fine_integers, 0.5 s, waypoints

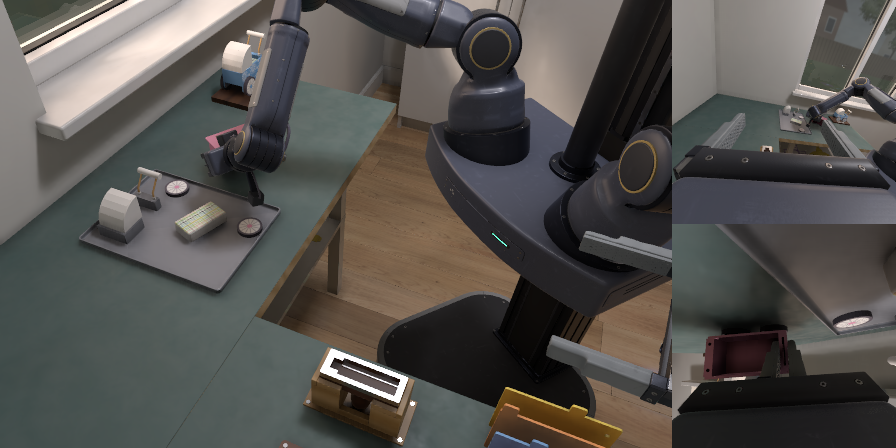R 516 -412 43, 14 -80 -58, 99 17 0, 10. L 386 329 359, 57 -82 -7, -81 -57 15, 110. Camera 721 499 724, -34 -64 -69, -89 45 3
51567,-41205,4312,14874,17619,-7582,1012,38565,32898,35920,17303,-7494,14906,11000

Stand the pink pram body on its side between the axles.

51548,-41141,3564,14866,17624,-7584,0,38560,32897,35925,17310,-7483,14922,11000
